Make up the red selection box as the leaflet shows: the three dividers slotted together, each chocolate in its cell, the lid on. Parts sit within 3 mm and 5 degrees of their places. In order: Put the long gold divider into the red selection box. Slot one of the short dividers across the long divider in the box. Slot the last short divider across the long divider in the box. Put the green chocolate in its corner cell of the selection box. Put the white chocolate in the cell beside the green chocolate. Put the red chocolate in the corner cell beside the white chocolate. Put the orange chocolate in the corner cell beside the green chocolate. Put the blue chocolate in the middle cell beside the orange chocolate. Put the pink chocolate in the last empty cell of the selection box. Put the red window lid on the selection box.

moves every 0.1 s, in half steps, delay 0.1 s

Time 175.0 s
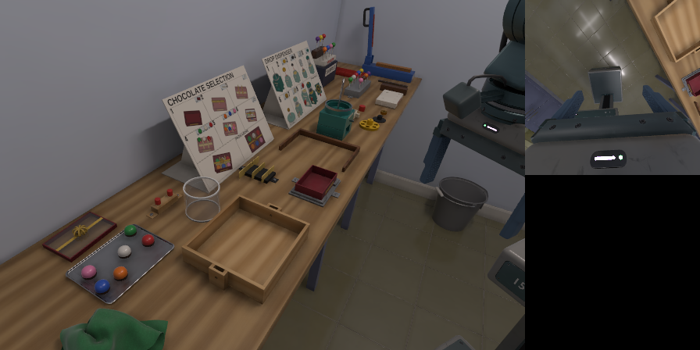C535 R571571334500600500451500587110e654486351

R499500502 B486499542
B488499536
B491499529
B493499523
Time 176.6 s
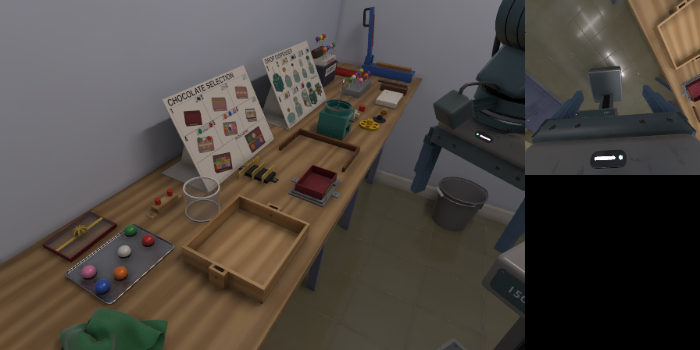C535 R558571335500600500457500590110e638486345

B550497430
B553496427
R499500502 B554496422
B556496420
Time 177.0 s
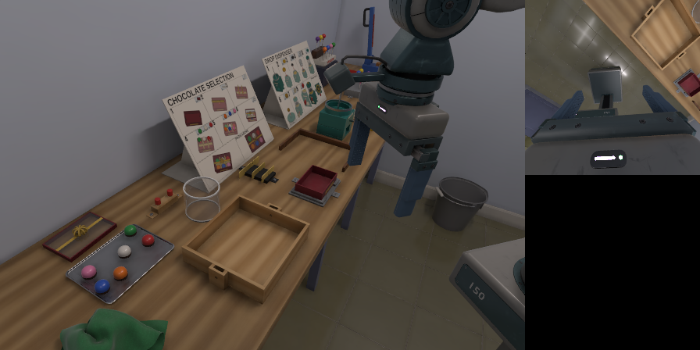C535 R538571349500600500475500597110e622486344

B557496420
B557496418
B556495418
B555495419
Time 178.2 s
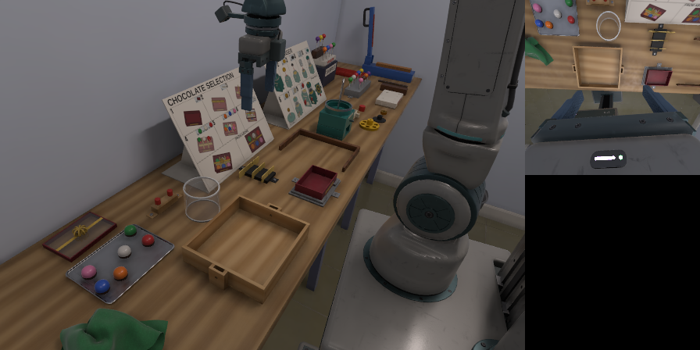C535 R499571424501600500541500591110e561486366

R501500498 B522499471
B516499479
B511499486
R501500498 B505499493
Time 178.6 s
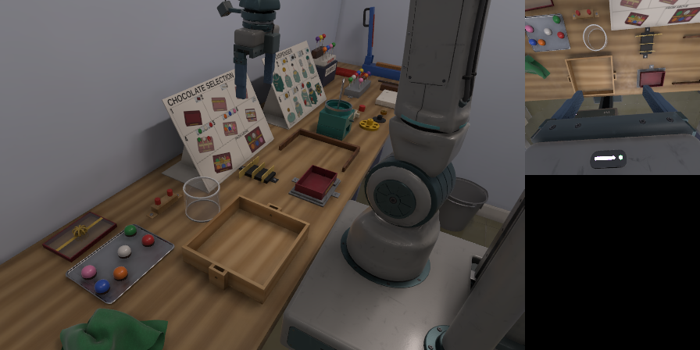C535 R498571436501600500550500587110e553486373

hold
hold
hold
hold
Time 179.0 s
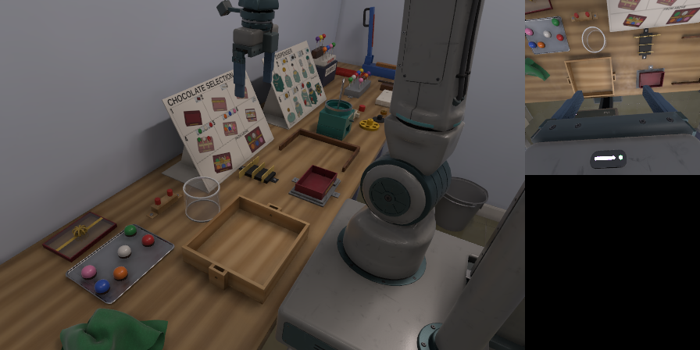C535 R497571437500600500551500586110e552486374

hold
hold
hold
hold
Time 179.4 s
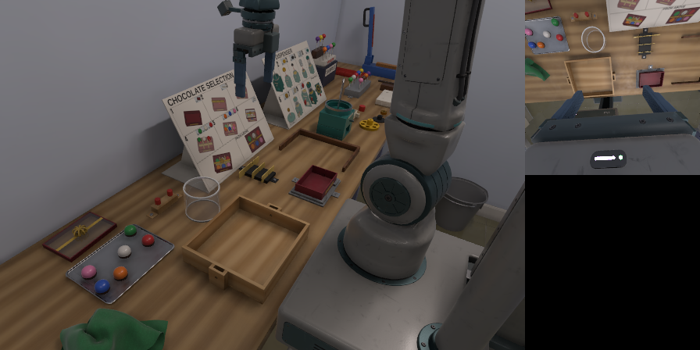C535 R497571437500600500551500586110e552486374

hold
R499510508500508500496 B500500500
R501524517500516500489
R500540530500524500500
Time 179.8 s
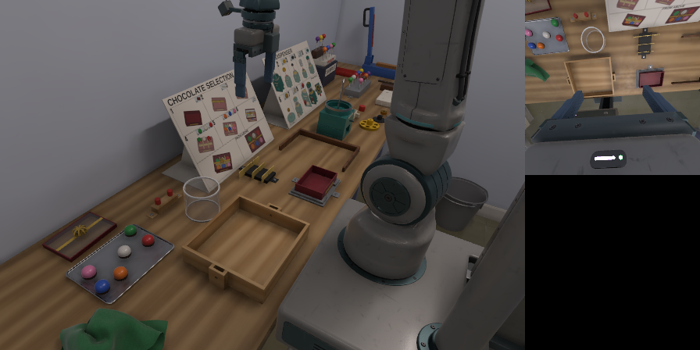C535 R497573438500600500554500584099e551487375

R500550538500532500493
R499554542500536500500
R499554542500538500492
R499554542500538500500
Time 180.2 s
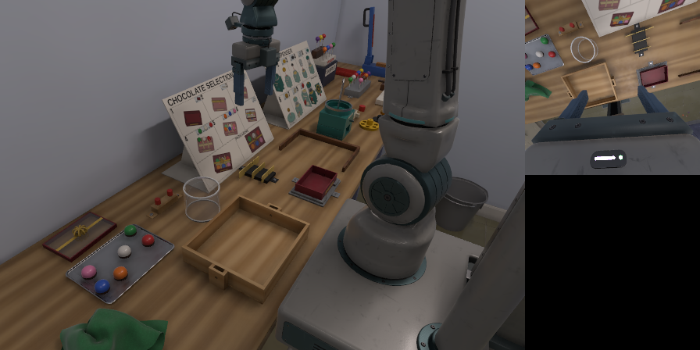C535 R497582445501600499570500572092e546488381

R499554542500536500493
R499554542502536501500
R499554542502536501492
R499554540500536500500
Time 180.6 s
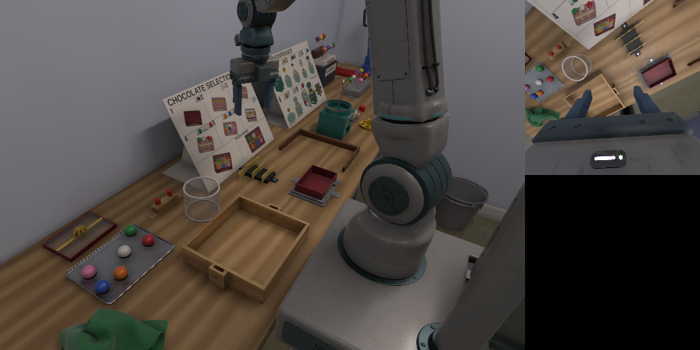C535 R497595455501600500588500547069e537493392

R499556542500536500493
R499556542500536500500
R499554540500538500492
R499554542502538501500
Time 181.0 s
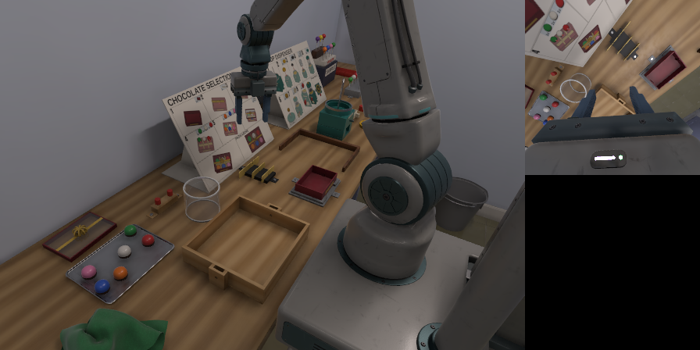C535 R497605463501600499597500525062e531497399

R499554542502536501493
R499554542500536500500
R499554542499536502492
R499554542501536503500
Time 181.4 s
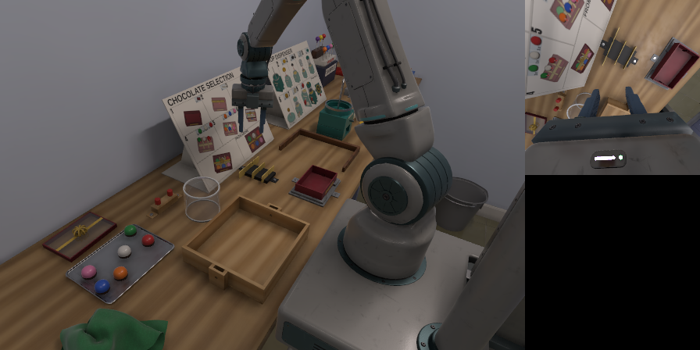C535 R496617471501600499600499498047e524504408

R499554540502536501493
R499554540500536500500
R499556540500536500492
R500558536500536500500
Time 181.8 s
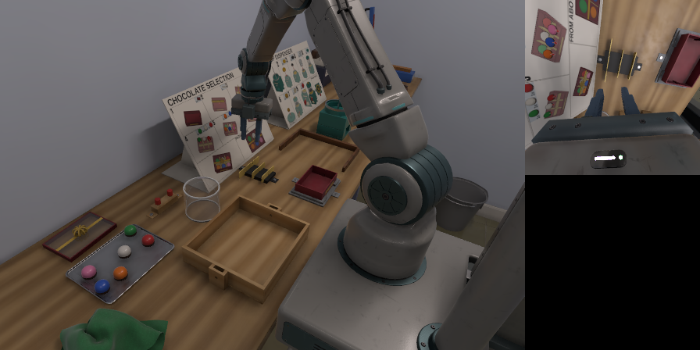C535 R496629480500600499596500471032e518513417

R499558529500534500500
R499558523502522501500
R499556516502510501500
R499548508
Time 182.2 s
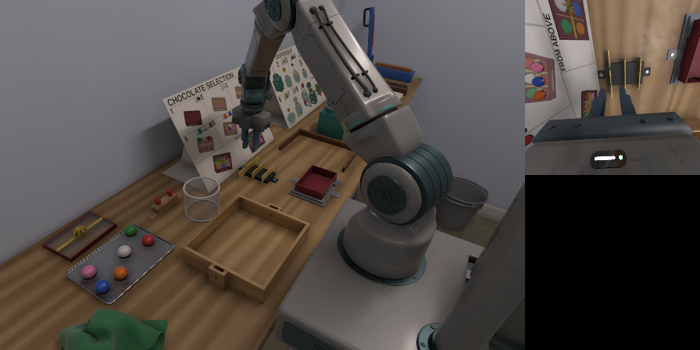C535 R496643487500600499586500450024e512525425

R499536504
R500518500
hold
hold
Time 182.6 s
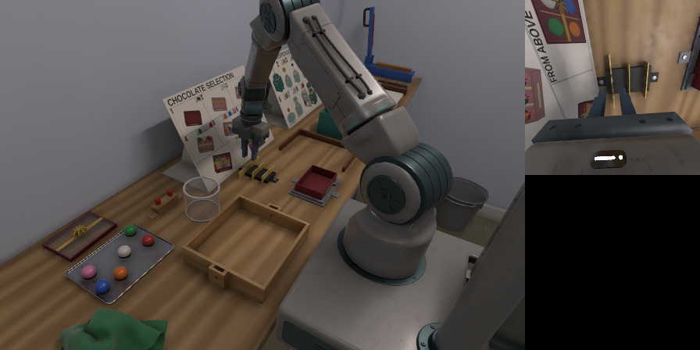C535 R496649488500600499586500449024e512528427

R500500500
R500502500
R500512500
R499522497
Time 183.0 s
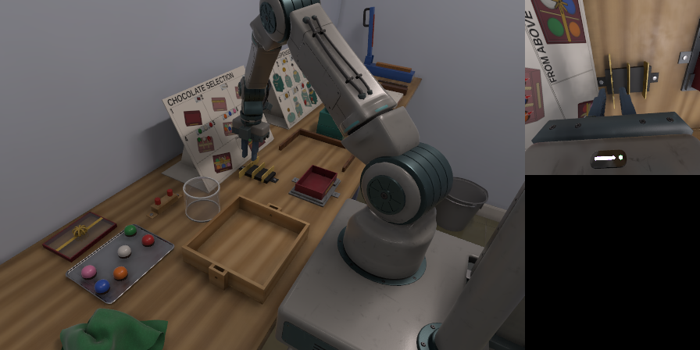C535 R496649488500600500586500449024e512528427

R499530497
R500532500
R500528500
R500524500
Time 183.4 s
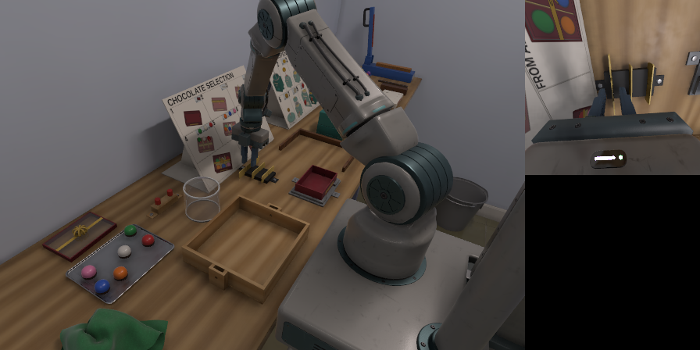C535 R496655488500600499586500449024e511532429

R500512500
R500504500
hold
R500500500500500500476
R500500500
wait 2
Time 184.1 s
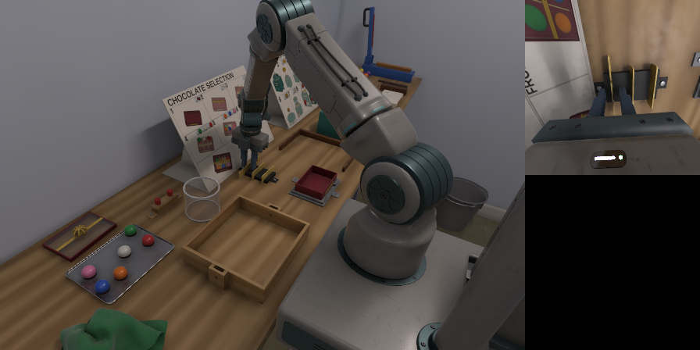C535 R495658488500600499586500449024e510534430

hold
hold
hold
hold
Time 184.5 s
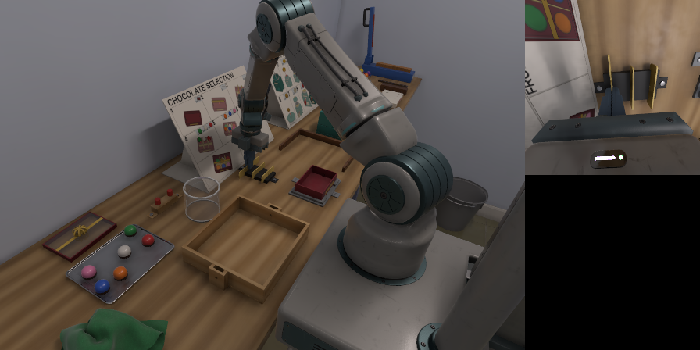C535 R495658487500600499586500449001e510534430

R500486500
R500470500
R503448499
R508438496
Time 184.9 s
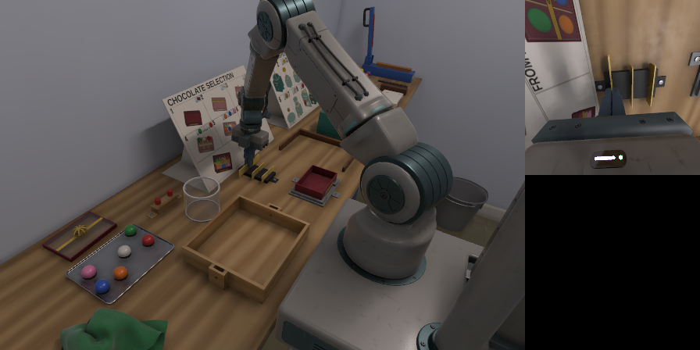C535 R495655488500600500586500449001e511532429

R520444492
R539462486
R565480478
R586492470
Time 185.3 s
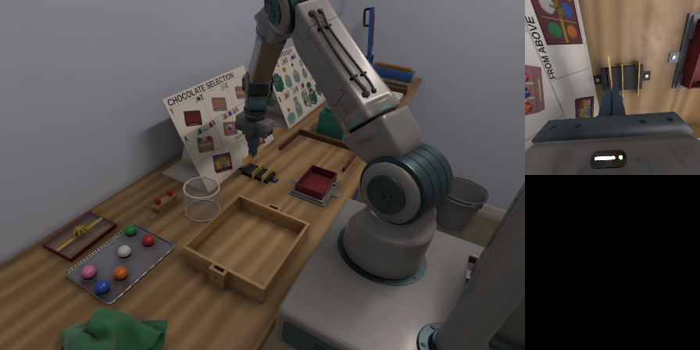C535 R500644486500600500586500449001e514523425

R599498464
R601500463
R601498463
R601498463
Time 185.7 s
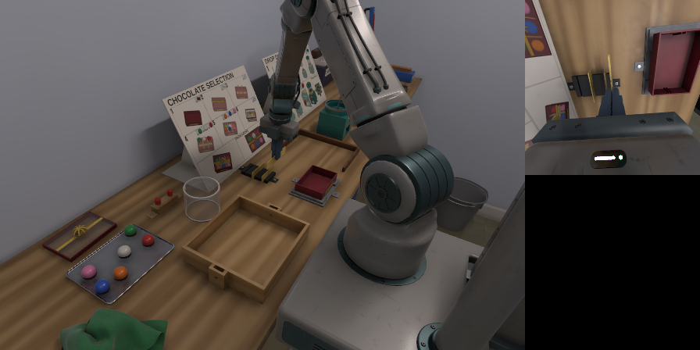C535 R519643479499600500586500449001e525515424

R601498463
R597500463
R582502469
R561508476
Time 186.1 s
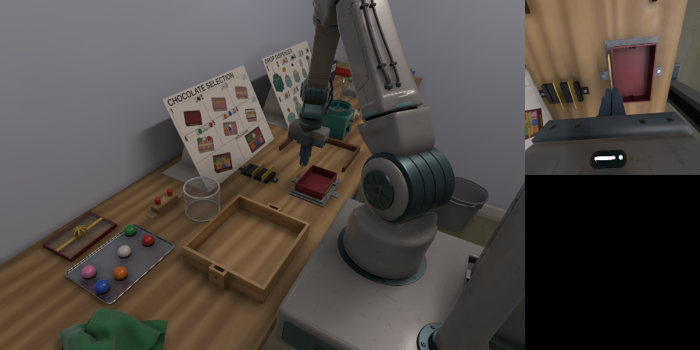C535 R540643471499600500586500449001e537510424

R536516487
R516522495
R505516497
hold
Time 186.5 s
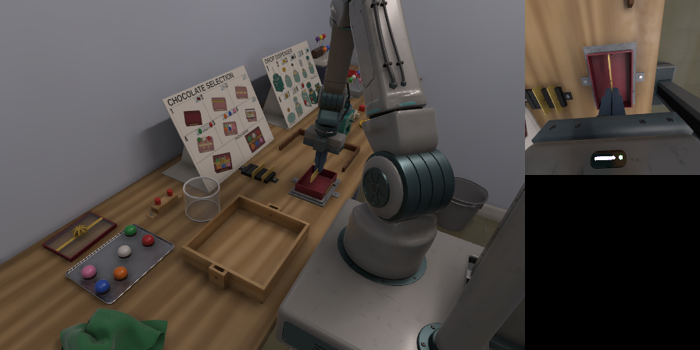C535 R549646468499600499586500449001e543510426

hold
hold
R500502500
R498506499
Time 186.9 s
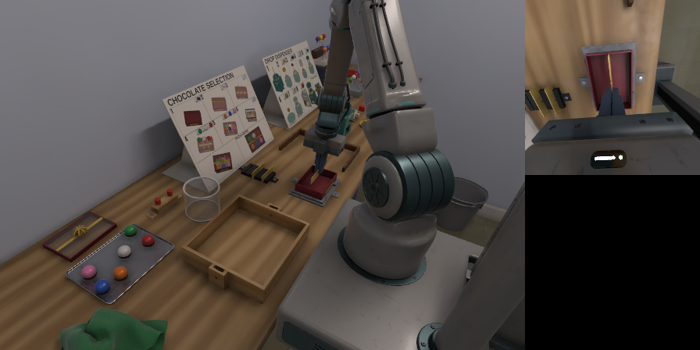C535 R549646468499600499586500449001e543510426

R496510499
R496510499
R498510499
R498512499
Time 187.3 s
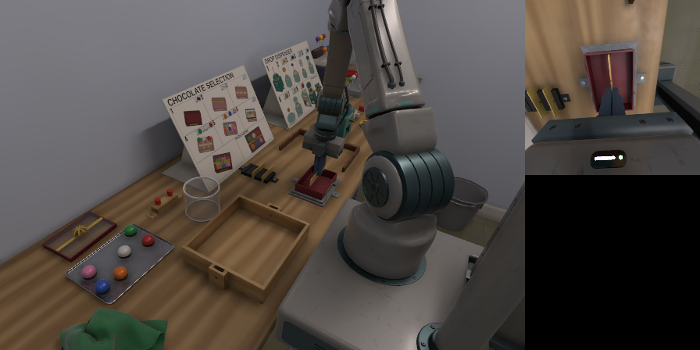C535 R549648467500600499586500449001e543511427

R500512500
R500512500
R500512500
R500512500
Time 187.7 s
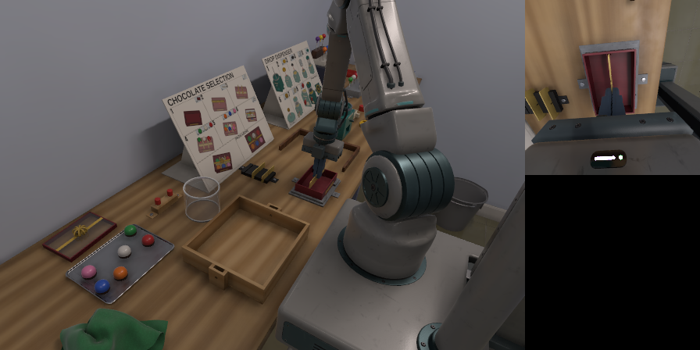C535 R549651467499600499586500449001e543513429

R500510500
R500510500
R500512500
R500512500
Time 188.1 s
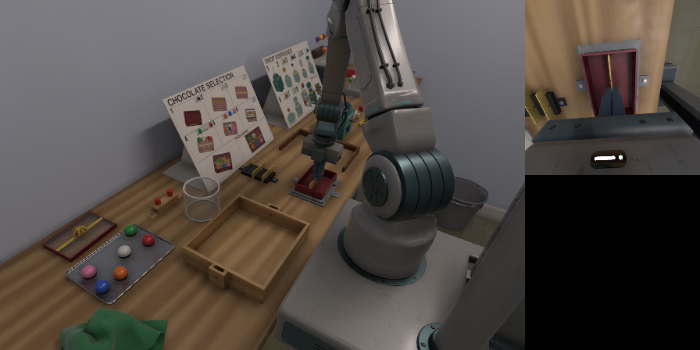C535 R549653467500600499586500449001e543514431

R500512500
R500512500
R500510500
hold
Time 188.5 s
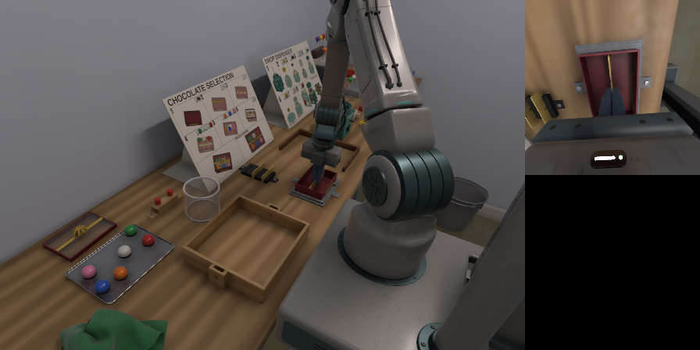C535 R549656467500600499586500449001e543516432

hold
R500500500500500500523
hold
hold
hold
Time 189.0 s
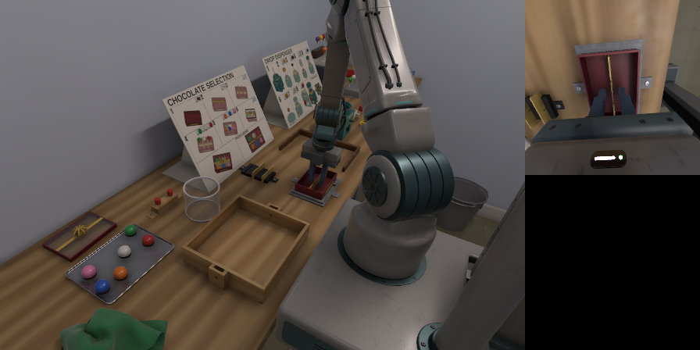C535 R549656467499600499586500449024e543516433

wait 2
R500488500
R497474501
R493460502
R485454506
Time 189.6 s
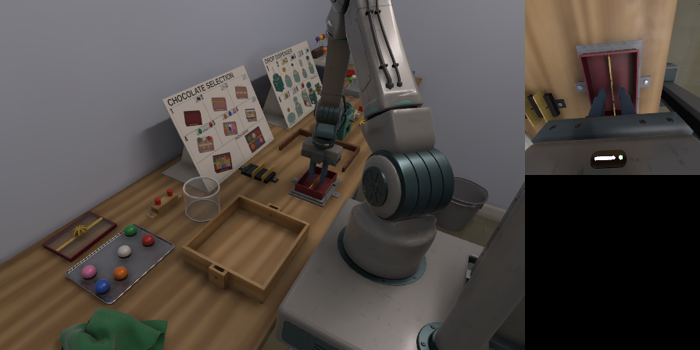C535 R549654467499600499586500449024e543515431

R465464516
R442480527
R423492535
R413498540
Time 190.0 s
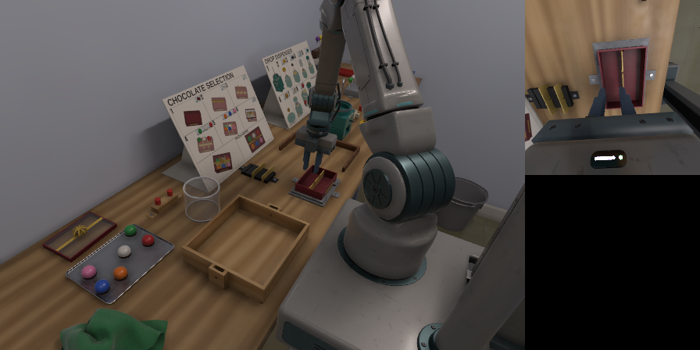C535 R542646470499600499586500449024e538512426

R408500541
R407498543
R409498543
R413500540
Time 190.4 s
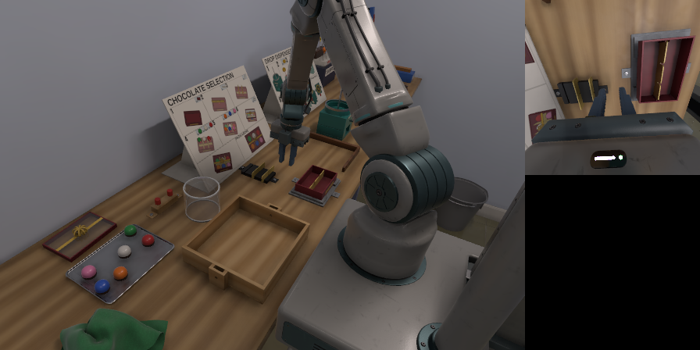C535 R523646479500600499586500449024e526517426

R428504533
R448512523
R470520513
R487522506
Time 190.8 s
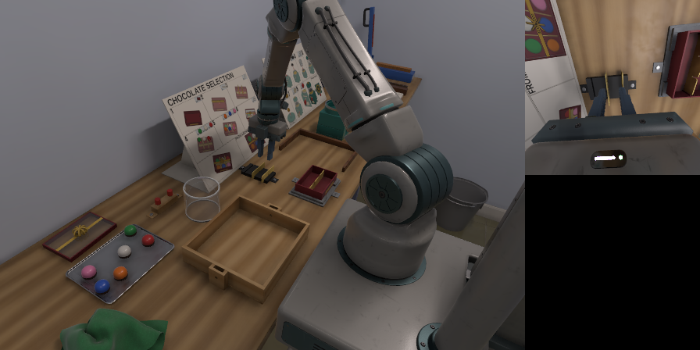C535 R507647486500600499586500449024e517524427

R497514503
R500506500
hold
hold
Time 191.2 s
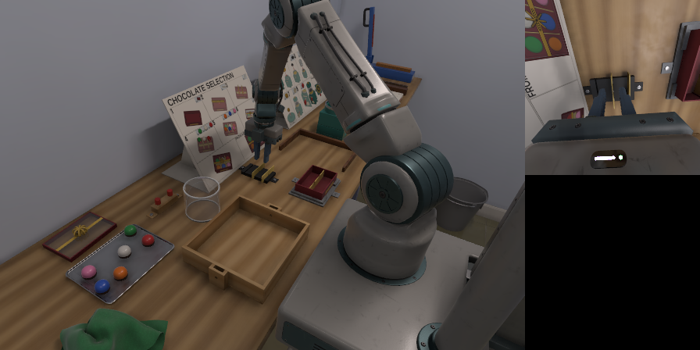C535 R506650487500600499586500449024e516526429

R500508500
R500518500
R500526500
R499528502
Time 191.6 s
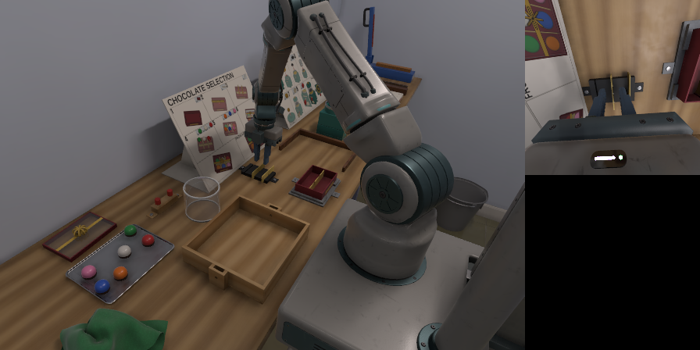C535 R506652487500600499586500449024e516527430

R500524500
R500520500
R500510500
R500504500
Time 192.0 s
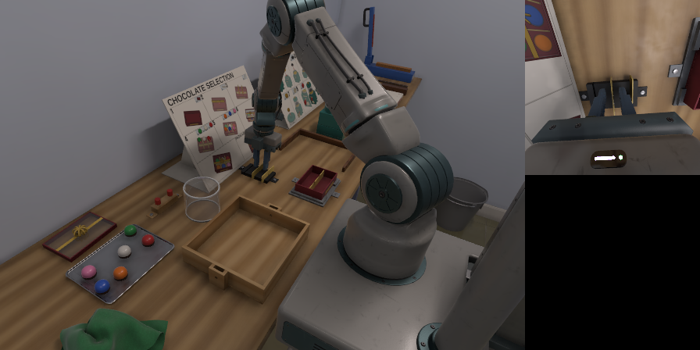C535 R506657487500600499586500449024e515531432

hold
R500500500500500500476
hold
hold
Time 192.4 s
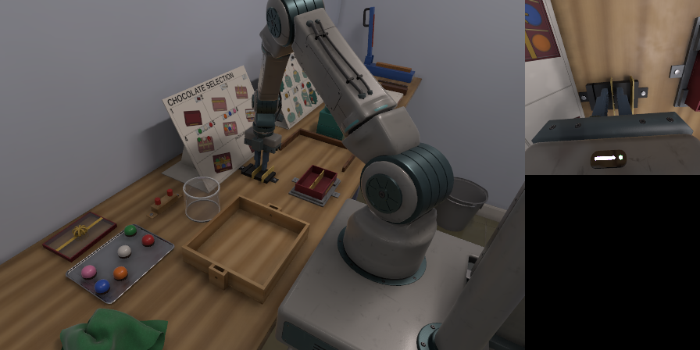C535 R506658487500600499586500449002e515531432

hold
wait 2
R500486500
R500470500
R501456498500494500500
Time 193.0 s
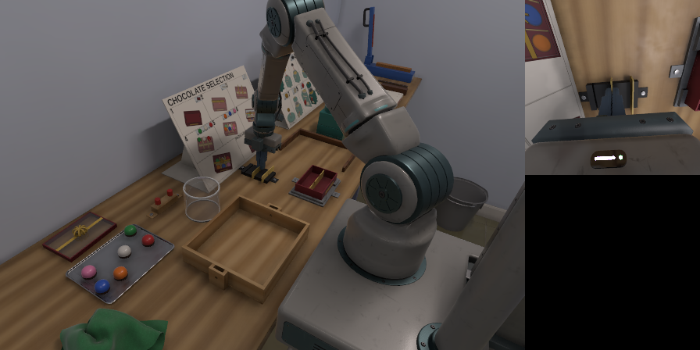C535 R506657487500600499586500449001e515530432

R503452499500486500500
R504456499500476500500
R510464497500468500500
R516474495500464500500
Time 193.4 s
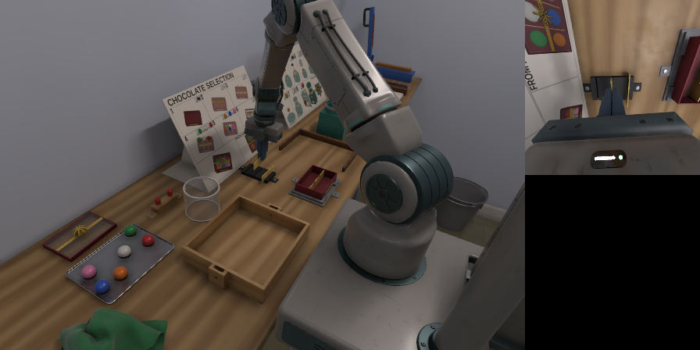C535 R506648487500600500591500458001e518524428

R526482492500462500500
R532490492500462500500
R537496489500462500500
R540498488500464500500
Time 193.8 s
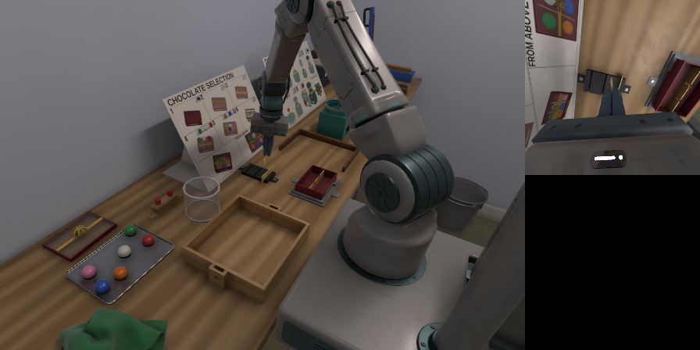C535 R511643485500600499599500484001e523520428

R542500487501464498500
R542500489501462498500
R540500488500462500500
R542500489498464499500
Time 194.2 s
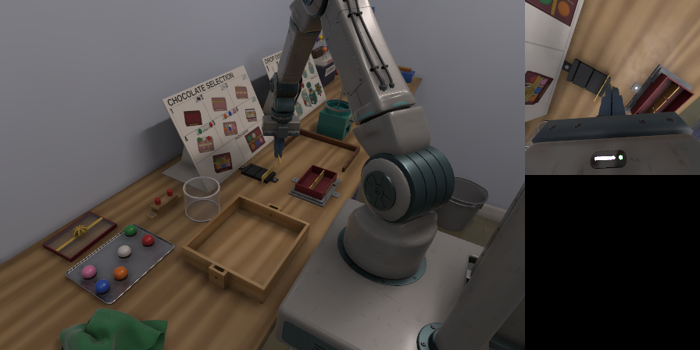C535 R519643483500600500599500512001e530516428

R542498489500464500500
R542500487500462500500
R542500487500462500500
R542500489500464500500
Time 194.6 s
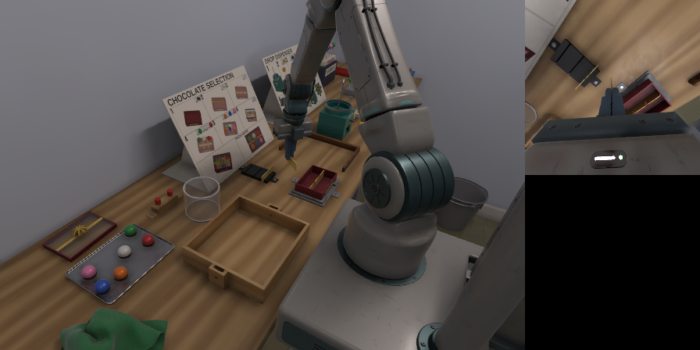C535 R528643480500600500592500539001e538514429

R542500489500464500500
R542500489501462498500
R542500487501462498500
R541498486498464499500
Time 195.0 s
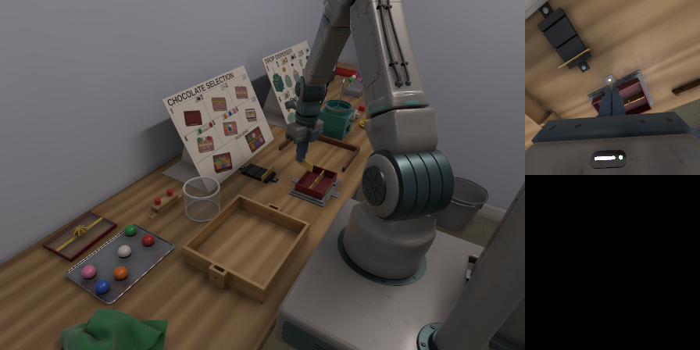C535 R537643478500600500578500562001e546512429

R542500489498464499500
R539504490500464500500
R533510490500466500500
R522516493500480500500
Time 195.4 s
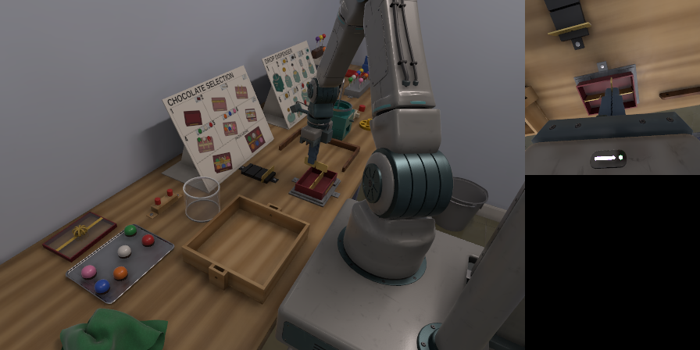C535 R546643476501600499559500581001e554511429

R512522496
R504516499
R502506501500500500500
R500500500
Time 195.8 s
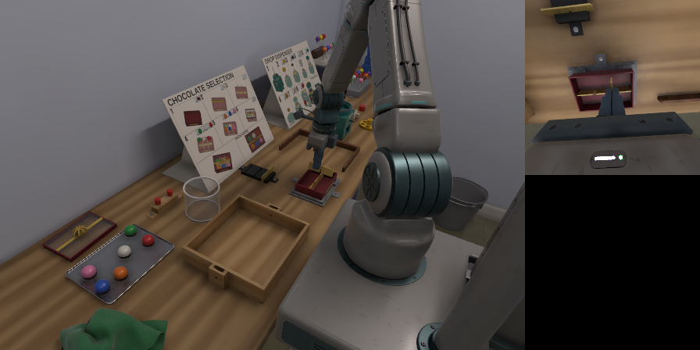C535 R549647475500600499551500586001e556512431

hold
hold
R500504500
R500510500
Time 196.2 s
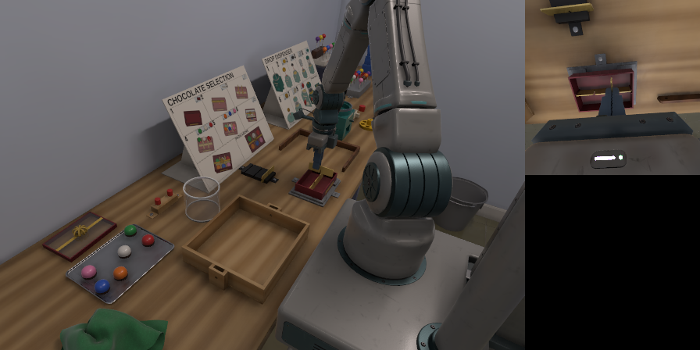C535 R549647475500600500551500586001e556512431

R498512499
R498512499500498500500
R500510500
R500510500
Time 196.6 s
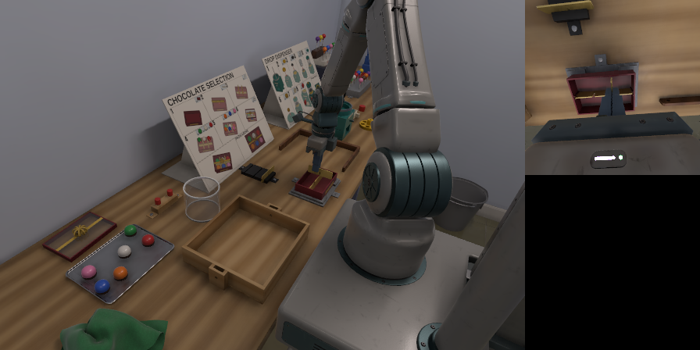C535 R549650474500600499550500587001e556514432

R500512500
R500512500
R500512500
R500512500
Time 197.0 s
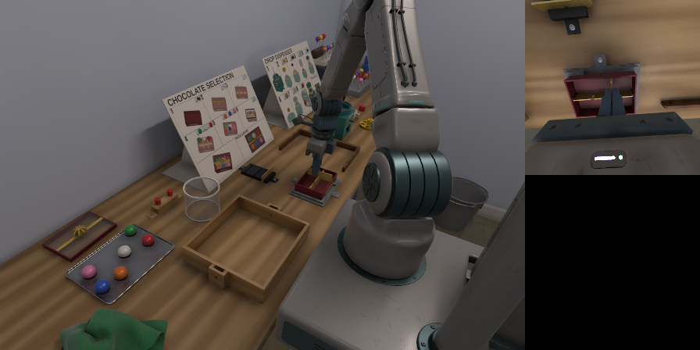C535 R549652475500600499550500587001e556515434

R500512500
R500510500
R500510500
R500512500
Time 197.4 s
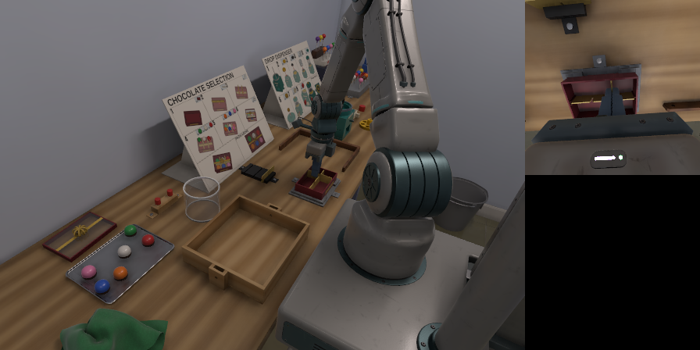C535 R549654475500600499550500587001e555517435

R500510500
hold
hold
R500498500500500500523
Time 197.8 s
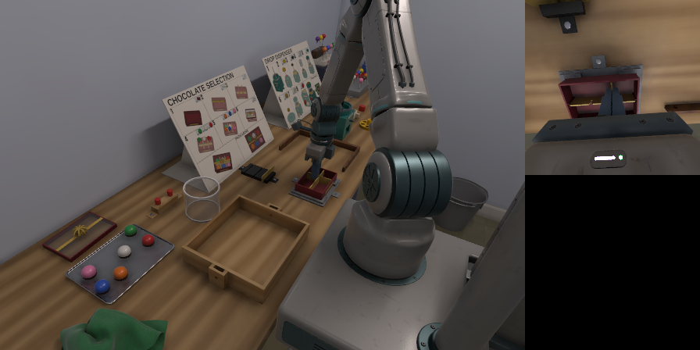C535 R549656475500600499550500587001e555518437

hold
hold
hold
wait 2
R500486500
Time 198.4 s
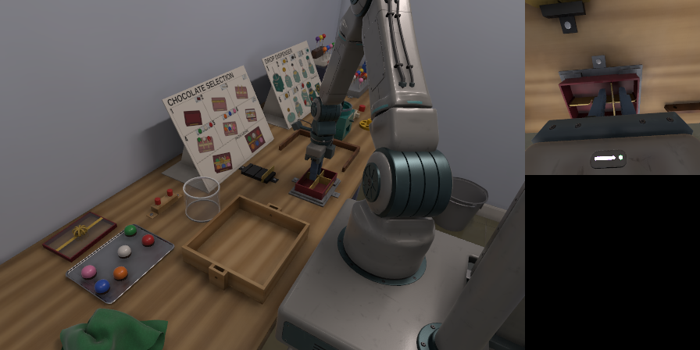C535 R549656475500600499550500587024e555518436

R500472500500504500500
R498464499500514500500
R494468500500528500500
R489474502500536500500
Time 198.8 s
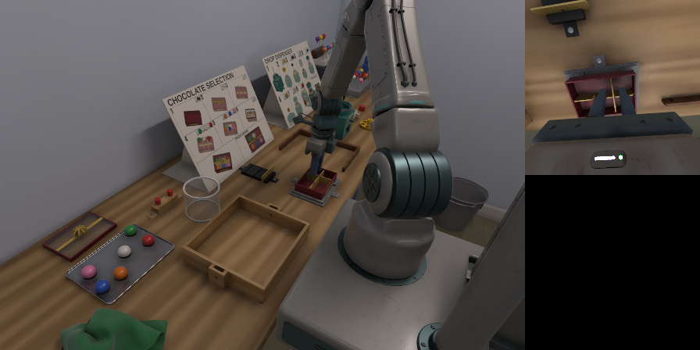C535 R548650475500600500556500583024e555515433

R482480502500538500500
R477486505500538500500
R473492506500540500500
R470496509500540500500
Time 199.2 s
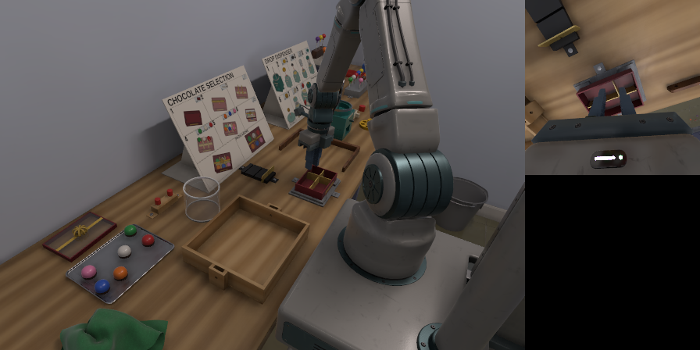C535 R544646475500600499577500564024e551512430

R466500507500538500500
R464500507500538500500
R464500507500540500500
R464498507500540500500
